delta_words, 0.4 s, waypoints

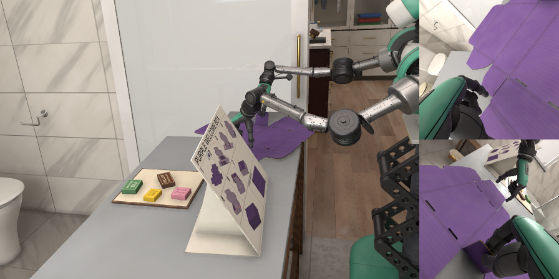R 199 586 1713, -15 98 -10, -33 -14 -93, 0, tips 14 40 124, 19 54 125, 4 50 124, -10 43 56, -22 42 51. L 84 596 1422, 0 99 -11, 60 -9 -80, 55, tips 15 1 124, 15 -94 125, 6 -44 74, -10 -40 67, -21 -39 60. Base. Camera 645, -3 38 93, 100 8 0

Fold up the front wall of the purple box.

R right 0t497528486i501485493m500488493r500499500l501499500 L left 30 down 4 near 12 ccw 16 close 1t500501500i500501500m500500500r500499500l500500500 B500500500
